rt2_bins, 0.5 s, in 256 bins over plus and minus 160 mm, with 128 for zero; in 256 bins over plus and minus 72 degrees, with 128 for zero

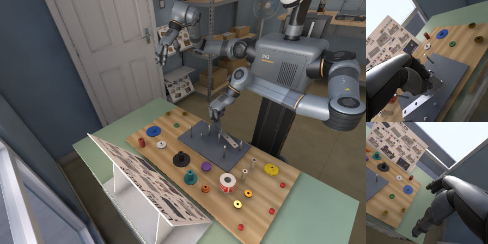R 450 -408 326, 0 0 -100, 100 0 0, 96, tips 17 -13 122, 29 106 123, 6 107 125, -18 107 121. L 464 -102 113, 0 1 -100, -92 40 0, 0, tips 17 -40 123, 24 -54 124, 6 -53 125, -13 -42 57. Base. Camera 1032 288 662, -52 -57 -64, -70 71 -6

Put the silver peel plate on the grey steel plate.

0 128 128 128 128 128 128 0 128 128 128 128 128 128 128 128 128 128 128 128 121 106 126 127 123 150 255 128 128 128 128 128 128 128 128 128 128 128 128 128 128 128
